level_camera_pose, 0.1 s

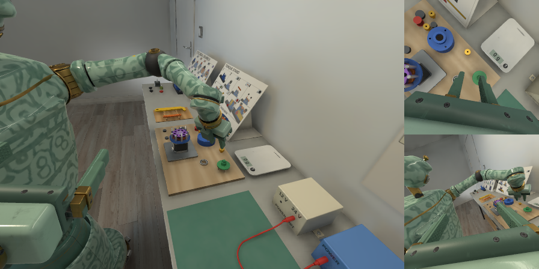R -189 166 186, -11 8 99, 99 13 10, 110. L 72 381 531, 26 90 34, 79 1 -61, 34. Camera 1322, 3 55 84, 100 -5 0
R453542296489508599599513510110 L518595383526590534579501439034

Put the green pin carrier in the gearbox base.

L525599379540585534565500424034
